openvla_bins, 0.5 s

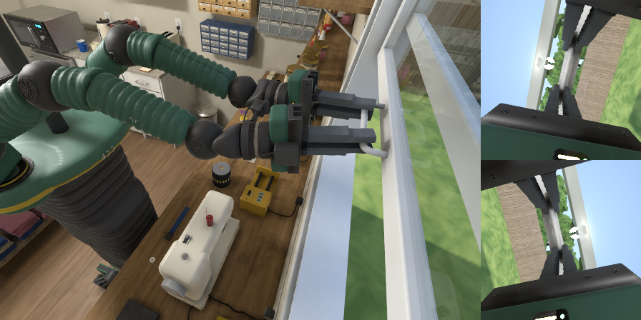R 192 -30 359, 98 3 -21, -13 -73 -67, 10. L 229 -92 420, 86 25 -45, 13 73 67, 10. Base. Camera 1877, 4 -69 -72

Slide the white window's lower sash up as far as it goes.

129 98 97 125 135 121 0 129 97 96 125 132 122 0 128 128 128
